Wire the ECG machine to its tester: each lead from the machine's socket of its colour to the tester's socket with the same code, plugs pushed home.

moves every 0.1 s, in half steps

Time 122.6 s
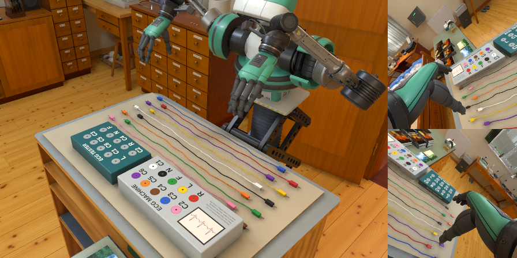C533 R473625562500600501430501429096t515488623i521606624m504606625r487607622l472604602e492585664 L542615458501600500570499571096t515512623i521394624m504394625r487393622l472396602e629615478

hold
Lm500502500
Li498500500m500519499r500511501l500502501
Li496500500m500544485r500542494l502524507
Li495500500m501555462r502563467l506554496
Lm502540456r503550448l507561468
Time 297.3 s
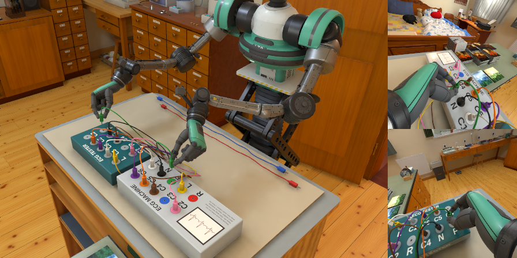C533 R424669525507569428401498488000t515537624i517559625m507545562r490543556l478542551e495655629 L493667456437568462447499585001t515465624i516444625m506455563r490457556l478458551e593647505

R500514500 L500516500500500500500
R500504500t503512496i502487496 L500506500
R500502500 L500502500
hold
hold
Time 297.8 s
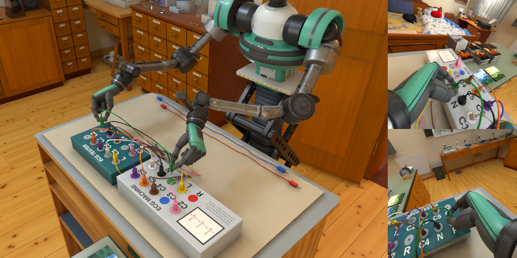C533 R424671524507570429401498488001t516536624i516559626m507545562r490543556l478542551e495655629 L493669456437568462447499585001t515465624i516444625m506455563r490457556l478458551e593647506

hold
L501506498
L501510494497500501500
L502510486e503496493
L501504479e504492491
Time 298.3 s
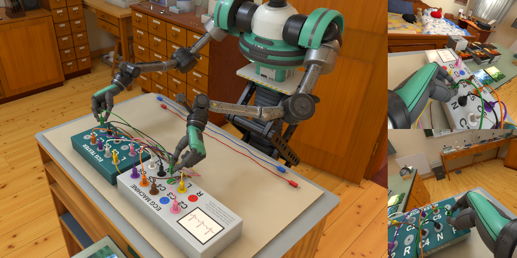C533 R424671524507570429401498488001t516536624i516559626m507545562r490543556l478542551e495655628 L493671455437567461447500585001t515465624i516444625m506455563r490457556l478458551e593647505

L501500479499500502500
L501498485
L502498492
L502498496
hold
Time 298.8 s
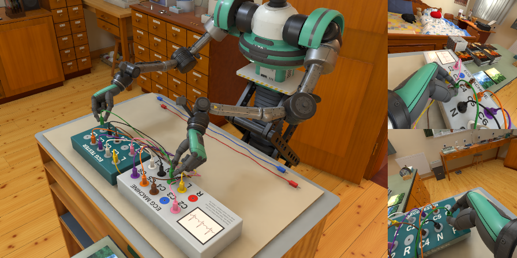C533 R424671524507570429401498488001t516536624i516559626m507545562r490543556l478542551e495655628 L493671451437567461447500585001t515465624i516444625m506455563r490457556l478458551e594646504

Lt505473489
hold
L500500500
Rt501513496
hold
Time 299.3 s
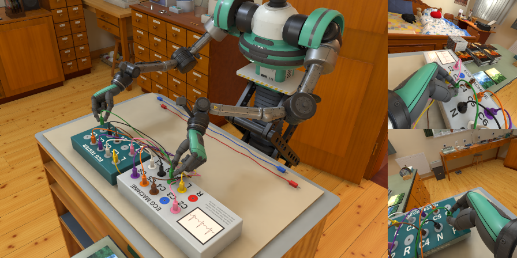C533 R424671524507570429401498488001t516536624i516559626m507545562r490543556l478542551e495655629 L493671451437567461447500585001t515465624i516444625m506455563r490457556l478458551e594646504

R502500501 L500498500497500501500
R502504501497500501500 L500498500496500503500
R501510503 L500500500498500504500
R501514503499500502500 L500502500
R502512501 L500504500
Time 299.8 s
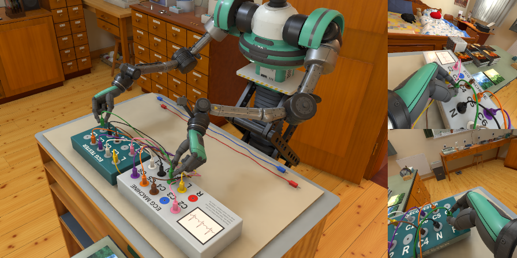C533 R424673525507569428401497488001t515536624i516559626m507545562r490543556l478542551e496656629 L493671451436565460447500585001t515465624i516444625m506455563r490457556l478458551e594647504

R502510501 L502506501
R500508500 L502510501t503472488i505528486
R500510500e498498504 L500512500
R503512499 L500512500
R500510500 L500514500
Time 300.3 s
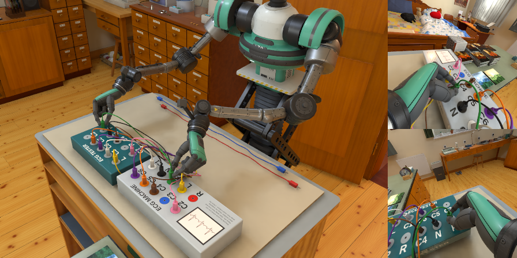C533 R424676525506569428401496488001t515536624i516559626m507545562r490543556l478542551e496656630 L493672451435565460447500585001t515465624i517444626m506455563r490457556l478458551e594647505

R500512500t501514495i502485494 L501516498
Rt502517494i503483493
Rt502520493i504480492
Rt502522491i504478491
Rt503525489i504476489
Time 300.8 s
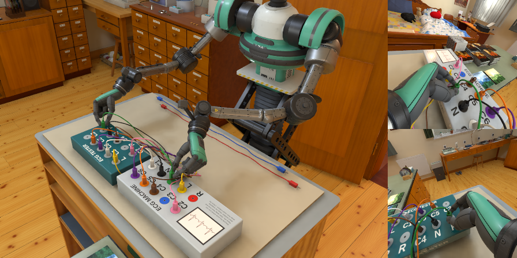C533 R424676525506569428401496488000t516537624i519559625m507545562r490543556l478542551e497657630 L493673451435564460447500585001t515465624i517444626m506455563r490457556l478458551e594648505

Rt503527488i503473487
Ri503473487
hold
R499508497t504531485i506470485 L499506497t504468485i505532482
R497518496t504534482i506466481 L497514496t505465483i506535480
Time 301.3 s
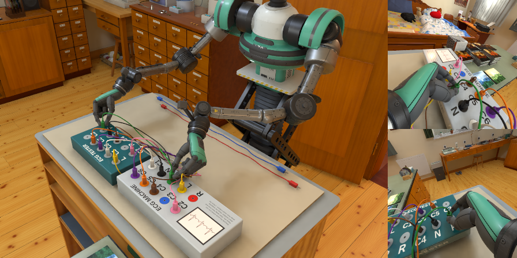C533 R424676525506569428401496488000t516537624i516559625m507545562r490543556l478542551e497657630 L493674451435565460447500585000t515465624i517444626m506455563r490457556l478458551e594648505

R498528495t505535482i507466481 L495524496t505464482i507536479
R501530494 L492530498i507536479
R501534494t504534482 L491534500
R498534495 L494534499
R496530498 L497526496
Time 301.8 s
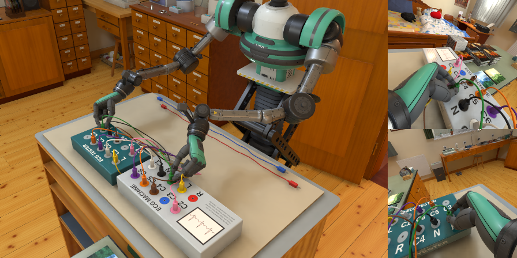C533 R424679524505568427401495488000t517538624i516559625m507545562r490543556l478542551e497657629 L493676451435564459447501585000t516464624i516443626m506455563r490457556l478458551e593648506

R495526497 L496526494
R495524493 L495524491
R495524491 L493524492
R498524490 L490526493
R499524493
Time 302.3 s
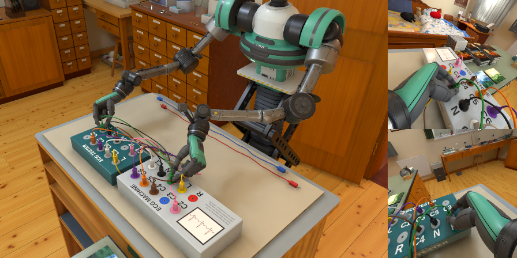C533 R424679524506568427401495488000t517538624i516559625m507545562r490543556l478542551e497657628 L493676451435564459447501585000t516465624i517444626m506455563r490457556l478458551e593648506

R500526496t502534482i507465481 L493526497
hold
hold
R498512499 L497512496
R499500502 L499500497
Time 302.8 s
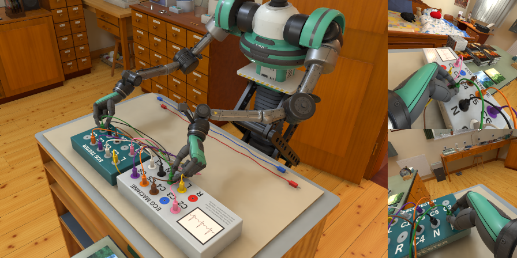C533 R424679524506568427401495488000t517538624i516559625m507545562r490543556l478542551e497657629 L493676451435564459447501585000t516465624i516444626m506455563r490457556l478458551e594648506

R499496502 L501494498
R501492503 L503492499
hold
hold
hold
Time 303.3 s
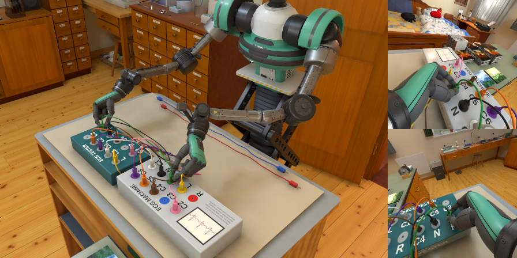C533 R424679525506569428401497488000t516538624i516559625m507545562r490543556l478542551e497657629 L493675451436565460447500585000t514465624i516444626m506455563r490457556l478458551e594648506

R501498503t501518493i503481492 L503498499t505467484i507533482m500500501r500500501
R501500503t501500500i500499500 L503500499t503482493i503517492m500502503r500500503l501501503
Rt500499500i500501500 Lt501502500i500497499m500501506r500502507l501503505
R501498503t500499500i500501500 L502496501t501508501i499489500m500500509r500503508l500502504
R500482504t500499499i500501499 L505478503t501509500i499488500r500502506e507492490
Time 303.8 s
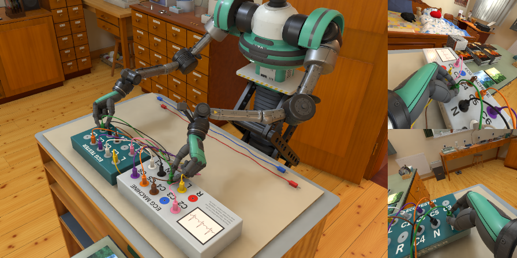C533 R424678525506569428401497488003t516535624i516561626m507545562r490543556l478542551e497657629 L493675451436565460447500585005t515468624i516441625m506457569r490459562l479461556e594648506

R499462511t500498500i500502500 L514456507498502499500t501508500i499488500m500500505r500501503l500500502e515490483
R500438531507498503500t500490500i500508500m500499504r500499504l500499503 L534434521497508488500t500503500r500500502e532490475
R503424553516494508500i500506500r500499503 L554422535496514476500i500496500e544488468
R517420557526490510500t500494500m499499508r500498506l501498506 L561424538495520464500t500499500i500501500l500500502
R530428552535488515500i499500500m499499507r500499504l501499503 L560438533494526457500i500503500
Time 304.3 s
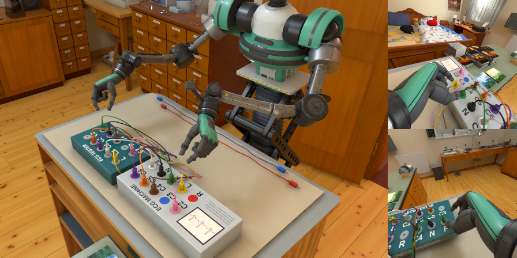C533 R425663534505576436401493484015t516526624i516568625m507544567r490541560l478540554e493652637 L503659457443573463456510589017t515475624i515429625m506457574r490460566l478461558e603645499

R539452557541488517500m500500503r500500504 L566464525494528453500i500504500
R545478568541488516500m500500502r500500503l500500502 L577488519494528453500
R548496574541486516500i500499500m500500502e489468568 L583502518494528453500e567478472
R548504576543486516500r500500502 L584506518494528453500e568474475
R547508578543486516500m500500502r500500502l500500502 L584508518494526453500e568474479
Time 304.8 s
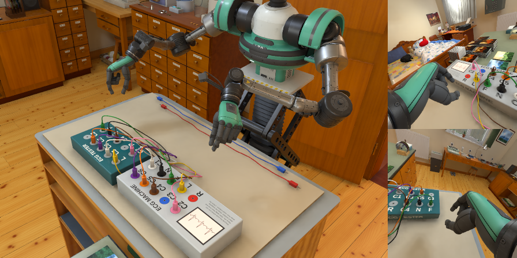C533 R435657554496595468406486470014t516526624i515568626m506543573r490541565l478540558e489644652 L524655463469590470488528595015t515474624i515433625m506457574r490460566l478461559e618639491

R547508578541486516500m500501502 L583512516494526453500e566474483
R546508575541486516500r500499501l501500501 L583512516494528453500e566472487
R546508575543486516500 L583512518494528453500e564470491
R547508578543488516500 L583510518496526454500e563468493
R547512578541488516500 L583512518496526454500e562466496
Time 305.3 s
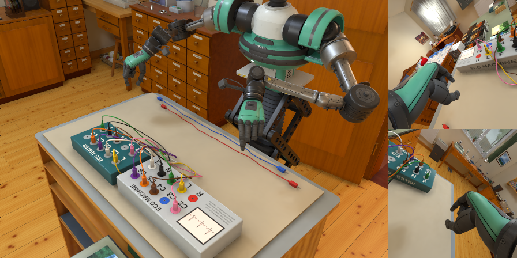C533 R447659575482598503413486453015t516526624i515568626m506544574r490540566l479540559e489632669 L547658468501595468524530592015t515474624i515433625m506457574r490460566l478461559e636631488

R548516576541488516500 L582516519494526453500
R549522573543486516500 L579522520493526454500
R550538566543486516500 L572536526495528455500
R549552559541488516500 L565546531495528455500
R547566549541488517500 L554558535494526453500
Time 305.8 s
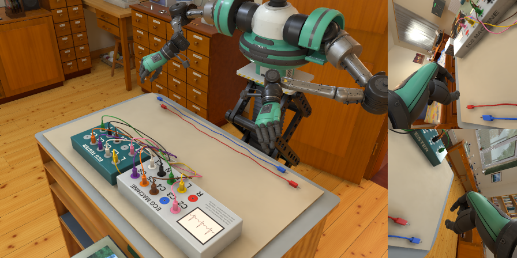C533 R459666595465587535421492439015t516526624i515567626m506544574r490540566l479540559e491617679 L569665474531586459557518580015t515474624i515433625m506457574r490460566l478461559e650625490

R546574542541488517500 L544568537493524454500
R544572537531492513500 L539572539496522462500
R538564532521494508500 L538568536498516472500
R530550526512496503500 L533554529499508484500
R522536519 L524540523
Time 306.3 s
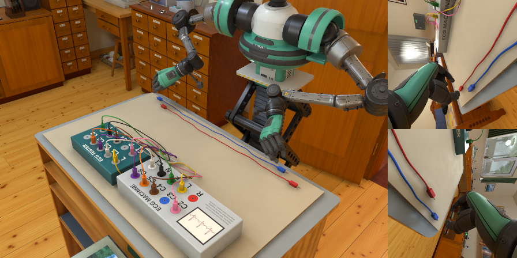C533 R470683605453572551426500432015t516526624i515567626m506544574r490540566l479540559e495627679 L580682483547572449573501569015t515474624i515433625m506457574r490460566l478461559e653629493

R513522511 L514526513
R506512505 L506514505500500500500
hold
L502502501
R500500500
hold
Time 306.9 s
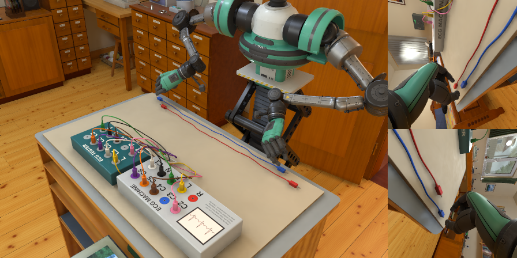C533 R471686607453572551426500432015t516526624i515567626m506544574r490540566l479540559e495628680 L582685485548572449573500569015t515474624i515433625m506457574r490460566l478461559e653630493

hold
R500508500500502500500 L500506500
R499516497 L500516500
R499524497500504500500 L499522502
R498526499 L499524502500502500500
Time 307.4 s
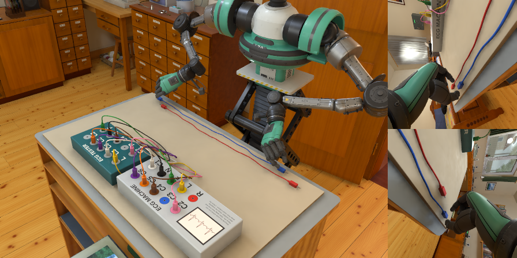C533 R471690606454572552425500434015t516526624i515567626m506544574r490540566l479540559e497631679 L582689485547572449573500568015t515474624i515433625m506457574r490460566l478461559e653631494

R500522500 L500522500e495502497
R500516500 L500516500
R500510500 L498508499
R500506500 L500504500
hold
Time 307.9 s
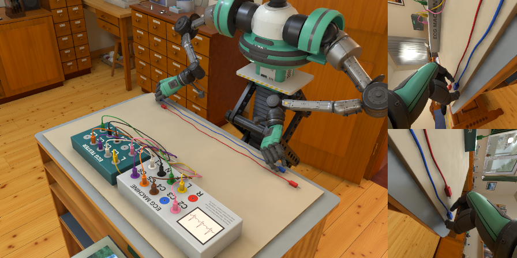C533 R471693606454572552425500434015t516526624i515567626m506544574r490540566l479540559e498634678 L582692485547572449573500568015t515474624i515433625m506457574r490460566l478461559e652632494

hold
L500500500
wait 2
Rt499502501i500496500 L500500500t500498500i500501500
Rt499504500i500494500 Lt500496500i500504500
Rt500505500i501494500
Rt500506500i501493500 Lt500496500i500504500
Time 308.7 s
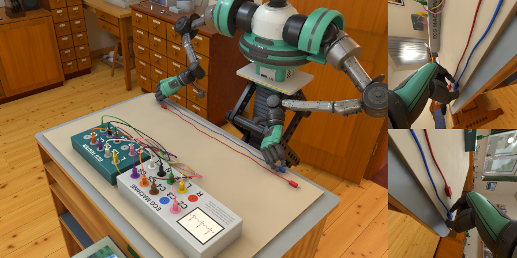C533 R471693606454572552425500434009t515529624i515562626m506544574r490540566l479540559e498634678 L582692485547572449573500568010t515471624i515435625m506457574r490460566l478461559e652632494

Ri501494500 Lt499496500i500504500
Rt500504500i500494500 Li500504500
Ri500498500 Lt499496500i500504500
Rt501511497i502488496m500500499r500500499 Lt500496500i500504500
Rt502521492i504479490m500500497r500500497l500500497 Lt500496500i500504500
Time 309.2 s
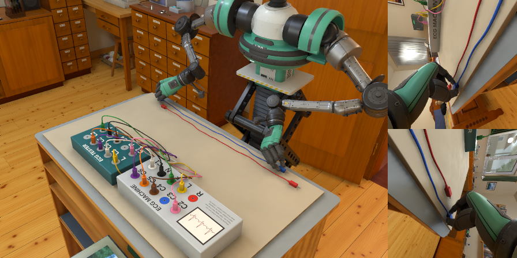C533 R471693606454572552425500434002t515533625i516557626m506544574r490540566l479540559e498634678 L582692485547572449573500568003t515466624i516440626m506457574r490460566l478461559e652632494

Rt503528487i505472485 Lt501495498i501505498
Ri505473486m500500497r500500497 Lt502485494i503515494m500500497r500500498l501500498
Rt503528488i505472486m500500497r500500497l501501498 Lt503475490i505524489r500500497
Rm500500497r500500497l501501498 Lt503474489i504525488m500500497l501499497
Rm500500497r500500497l501501498 Li505525488m500500497r500500497
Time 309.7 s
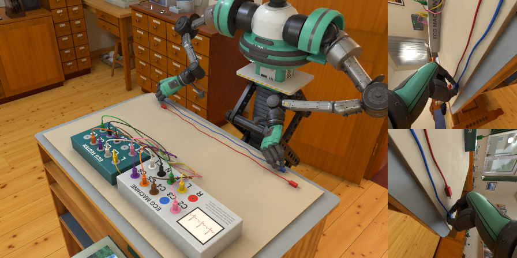C533 R471693606454572552425500434000t514535624i517556625m506544569r490540561l479540555e498634678 L582692485547572449573500568000t515464624i516442625m507457571r490460564l479461557e652632494

Rt505528488m500500497r500500497l500500498 Lm500500497r500500497l501500498
Lt504475489m500500497r500500497l500500498
Rm500500497r500501497l500500498 Lm500500497r500500497l500500498
R500494500 L500496500
R500472500m500500497l500501498 L500472500502498501500m500500497r500499497l500499498
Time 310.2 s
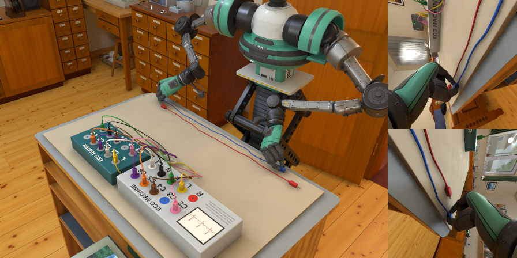C533 R471693606454572552425500434000t514535624i517556625m507544565r490541557l479541552e498634678 L582692485547572449573500568000t514464624i516442625m507456567r490460559l479460554e652632494

R496446494496502500500 L494442495502496505500
R480420473483506494500m500501498r499501499 L472418480504488520500m500500497l500499498
R462406450471510486500 L448404464509480533500m500499498r499499499
R450404434462512482500 L433404454510476543500
R444410427458514482500r500502500 L426410451511474545500
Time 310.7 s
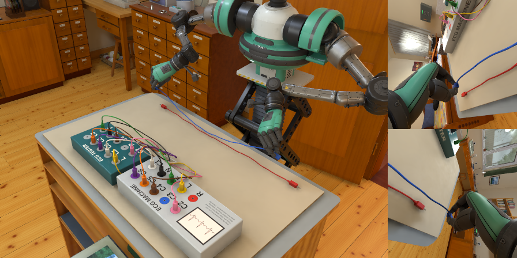C533 R465673597464584540420495440001t514535624i517556625m507545563r490541556l478542551e493627677 L572672479536584459563511577000t514464624i516442625m507455563r490458557l478459551e651626491

R442416423456516481500e485530462 L425416448511472547500r500499499l500499499e463492484
R439424419456514481500e484542446 L421422447511472547500e456498485
R435440413456514481500e483550430 L415438446511472547500e448508488
R432458407456514481500 L408456442511472547500
R430474402456514481500 L403472440510472549500
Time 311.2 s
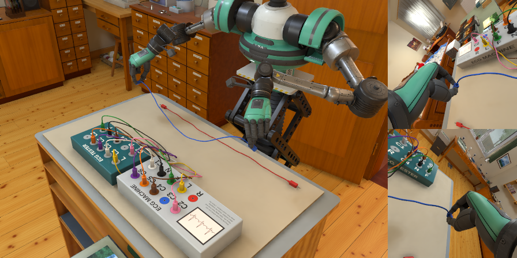C533 R449656573485599507411489455001t514535624i517556625m507545563r490543556l478542551e489638661 L549654465505596474532523592000t514464624i516442625m507455563r490458556l478458551e638628487

R429484399456514481500 L401482439510472549500
R431490400455514483500 L400488441510472549500
R430492402455516483500 L400490441510472549500e426520506
R430492402455516483500 L400490441510472549500e424514510
R431492400455516483500t506528488 L400490441508474548500e422512515
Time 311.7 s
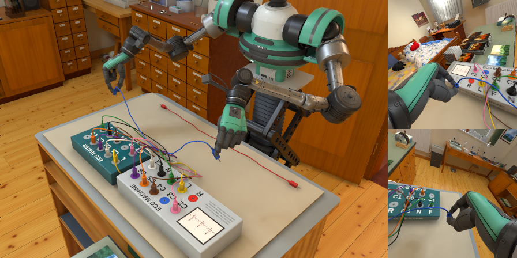C533 R431652544501595469405492471001t514535624i517556625m507545563r490543556l478542551e487646636 L521651449469593480497520598000t514464624i516442625m507455563r490458556l478458551e618634489

R431494400455516483500 L399492442508472548500e417508520
R430500402458516482500 L401496443510472549500
R432518405458516482500 L403512444511472547500
R439540415460514485500 L408532447508474544500
R458570444473512491500 L437560465504480533500
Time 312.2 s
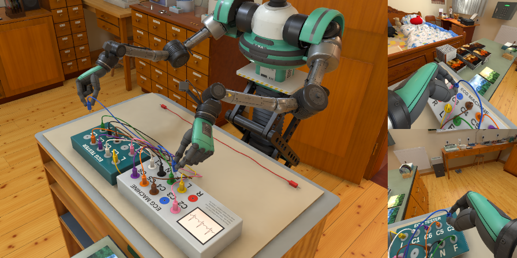C533 R414653517511575435401501485001t515535624i517556625m507545563r490543556l478542551e488642613 L493652433438575477467502595000t514464624i516442625m507455563r490458556l478458551e595634496

R478584476487508496500 L468580483501488521500
R494576495 L492578494e493518514
R497558501499502502500 L499558497
R499536502 L501534498
R500520500 L500518500500500500500
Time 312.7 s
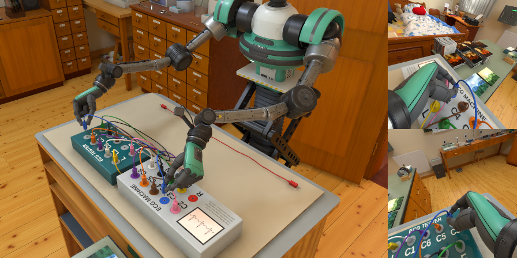C533 R411669513510570430401502488001t515535624i517556625m507545563r490543556l478542551e491644610 L489668431433569474462499593000t514464624i516442625m507455563r490458556l478458551e590638500

R500508500 L502508501
L502504501
R501500503
hold
hold
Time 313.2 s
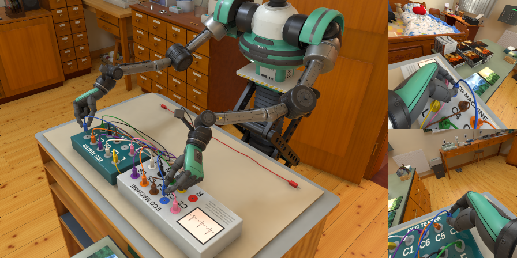C533 R411671513510571430401502488001t515535624i517556625m507545563r490543556l478542551e491645610 L489669431433569474462499593000t514464624i516442625m507455563r490458556l478458551e590638500

R500500500
R500502500
R502508501496500503500 L501504503499500502500
R503514504494500504500 L501508503498500504500
R501516503495500502500 L501510503
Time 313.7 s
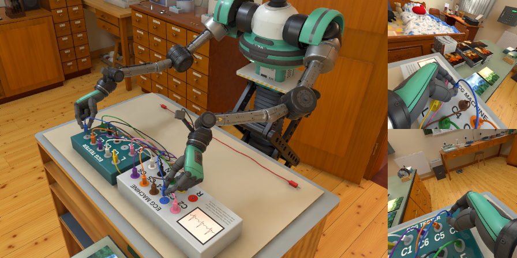C533 R411673514509569428401500488001t515535624i517556625m507545563r490543556l478542551e492646611 L489670431432568473462499593000t514464624i516442625m507455563r490458556l478458551e591639500

R500512500 L502508501
R501510498 L500510500
R502510501 L500512500
R500510500 L500512500
R500512500 L502512501
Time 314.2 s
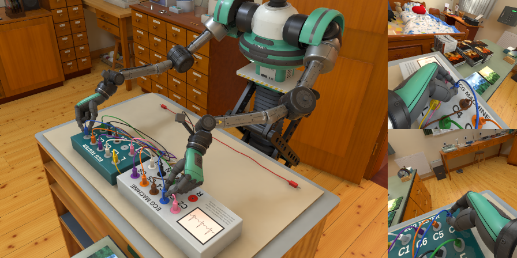C533 R411675514509568427401500488001t516535624i517556625m507545563r490543556l478542551e492647610 L489673431431568473462499593000t515464624i516442625m507455563r490458556l478458551e591639501

R500512500 L502512501
R500512500 L500512500
hold
hold
hold
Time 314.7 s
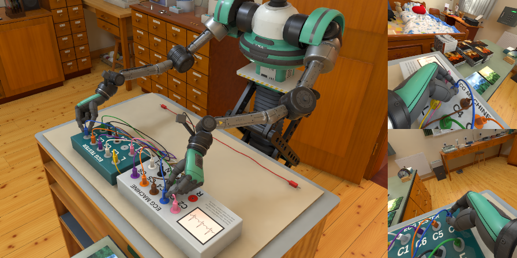C533 R411676514509568427401500488001t517535624i517556625m507545563r490543556l478542551e492647610 L489673431431567473462499593000t515464623i516442625m507455563r490458556l478458551e591640501

R501512498t504532485i506469483 L499510497t504470486i506530485r500499500
R501516498t505535483i507466481 L497514496t505467483i507533482
R501522498t504536482i507465480 L495520497t505466483i507534481
R500526496 L494524499
R503532495 L493530501
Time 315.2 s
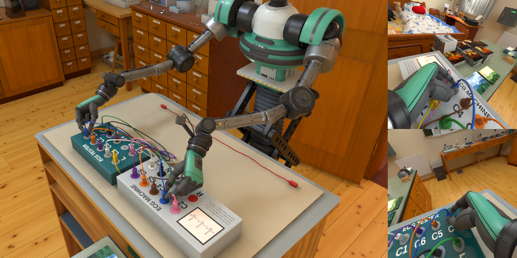C533 R411677514508567427401499488000t518535624i516556625m507545563r490543556l478542551e492647610 L489675431431567472462499593000t516463624i516442625m507455563r490457556l478458550e590640502

R503538493 L490536502
R501538494 L494534499
R495528496 L497532496
R495528496 L496526494
R495528493 L493526492
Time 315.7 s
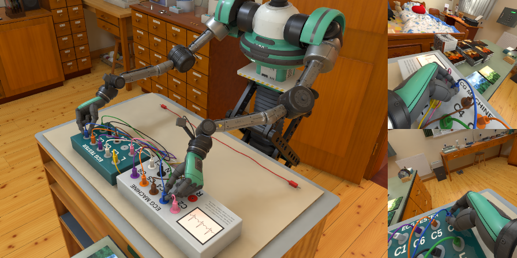C533 R411679513508567426401499488001t518535624i516556625m507545563r490543556l478542551e493646609 L489676431430566472463499593000t517464624i517443625m507455563r490457556l478458550e589640503

R498528490 L490524493
R501528489 L489524495
R501528494 L493526497
L495526497
hold
R502528496 L496524498
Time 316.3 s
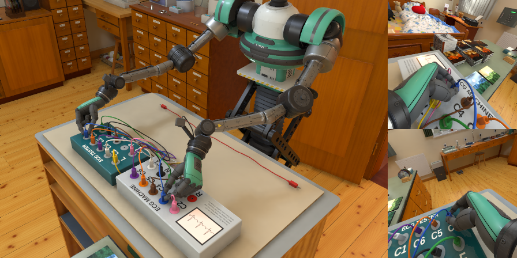C533 R411679513508567426401499488000t518535624i516556625m507545563r490543556l478542551e493646609 L488676431431566472462499593000t517464624i517443625m507455563r490457556l478458550e588640503

Rt502535482i507465479r500500499
hold
R501526498
R500514500 L501512498
R501502503 L503500499
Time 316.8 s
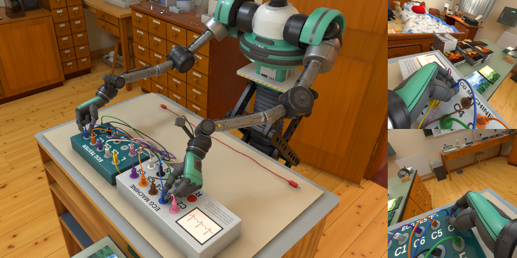C533 R411678513508568427401499488001t517535624i517556625m507545563r490543556l478542551e493647609 L488676431431567473463499593000t516464624i516443625m507455563r490457556l478458550e589640503

R501496503 L503494499
R503494504 L504492500
R502494505 L504492500t504465482i507534481
hold
R501494503
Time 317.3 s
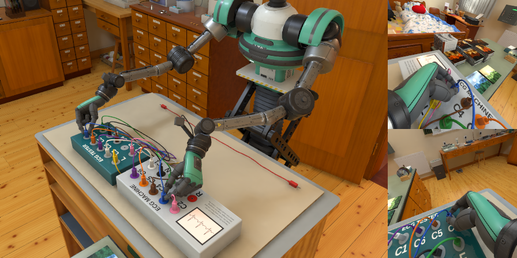C533 R411678513509568428401500488001t516535624i516556625m507545563r490543556l478542551e493647610 L489675431432568473462499593000t515464624i516443625m507455563r490457556l478458550e590640502

R501494503
Rt502528488i506472486
R501498503t501510497i502490496 L504498500t504474489i505525488m500500502r500501502l501501502
R501502503t500499500i500501500 L504500502t501494497i501506497m500501507r500504504l501501503
Rt501499500i500501500 Lt500508500i499492500m500501506r500502508l501503506
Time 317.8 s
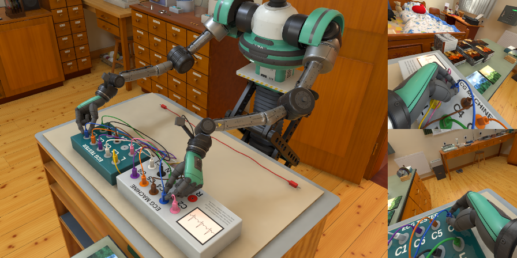C533 R411678514509568427401500488004t516533624i516558626m507545563r490543556l478542551e493647610 L489675431432568473462499593001t515465624i516442625m507456567r490460559l479459553e590640502

R501498503t501499500i500501500 L502496501t500510500i499490500m499501508r500501507l501502507
R502482505t500498500i500502500e493498510 L505478503t500510501i499489501l500501505
R502462510t500495499i499506499m500500502r500499501l500499501e491498518 L513458504501502498500t500505501i499492501r500500502
R500438533507498503500t499493500i499509499r500499502 L537432516498506490500i499494500m500500502r500500501l500500501e548494470
R503424555514494507500t499495500i499507500m500499507r500498506l500499504 L559416524496510480500t500499500r500500501e567492461
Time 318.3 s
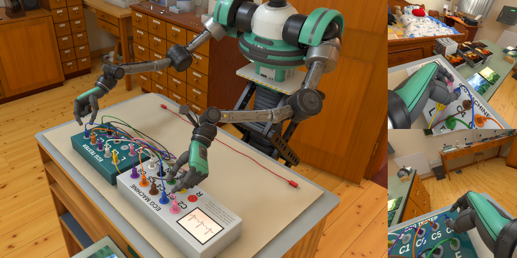C533 R410669518508571430401499487013t516527624i515566625m507545565r490542557l478541552e491647614 L494665433434571474465501594017t515475625i515429625m506457574r490460565l479461559e595640499

R519418558526490510500m500497506r500499504 L568420533492518470500i500501500e567486461
R537428553535488515500m500499507l501499506 L568436533490524460500i500504500
R554452555541486517500m500500505r500498503 L576462528490526455500
R565480558542486518500r500498503l501499504 L584488523490526455500
R571496561542486518500r500499503l500500502 L592504522489526455500i500501500
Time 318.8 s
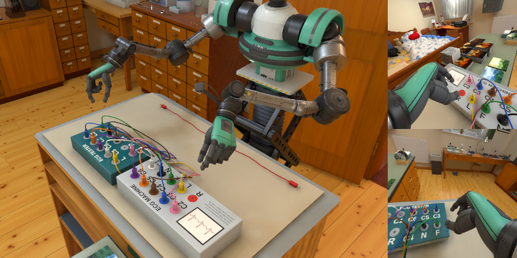C533 R422656535502590457404490475015t515526624i515568626m507543573r490539563l479539559e487646628 L515654441458588479488518598014t515474624i515432625m506457575r490460566l479461559e613636490

R573504564542486518500t500501500r500500502 L593508523489526453500e578478482
R573508564543484516500 L592510522491526454500e577472484
R572508563543484516500r500501501 L592510522491526454500
R572510563543486516500m499500501r500501501 L592512522491526454500
R573510564543486516500 L592512522490526455500
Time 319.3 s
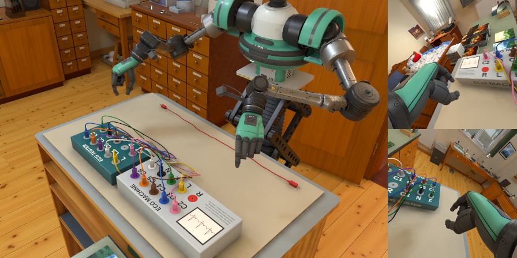C533 R441658553489599492410487459014t515527624i515568626m506543574r490540565l478539559e487645643 L541656446492597476520525595014t515474624i515432625m506457575r490460566l479461559e633630487

R573510564543486516500 L593514523490526455500
R573510564542486518500e496478545 L593512523489526453500
R572514563542486518500e498476541 L591514524491526454500
R570522563543486516500 L590518526490526455500
R567534559543486516500 L584530529490524455500
